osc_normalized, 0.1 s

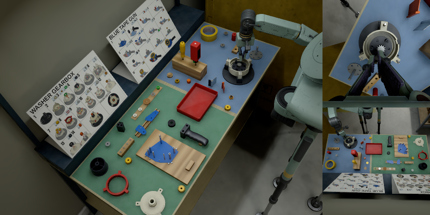R 561 -239 116, 0 -1 -100, 81 58 0, 7. Base. Camera 131 943 1343, 40 -44 -80, -82 -56 -10

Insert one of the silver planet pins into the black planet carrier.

[0.001, 0.002, -0.002, 0.000, 0.000, 0.000, 1.00, 0.000, 0.000, 0.000]
